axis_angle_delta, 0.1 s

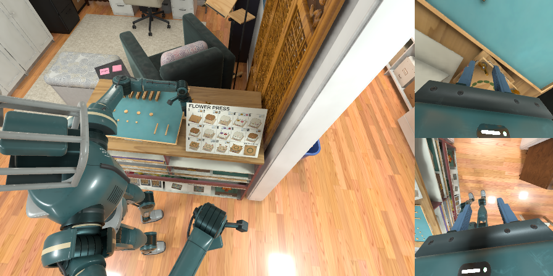R 421 -245 1243, 0 0 -100, -1 -100 0, 58. L 436 494 933, 0 0 -100, -7 100 0, 40. Base. Camera 388 -328 1952, 12 51 -85, 98 -21 1

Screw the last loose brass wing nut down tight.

left position: 0.0 0.0 0.0; rotation: 0.00 -0.01 1.00 22.1; gripper: 3.3
base: 0.0 0.0 0.0
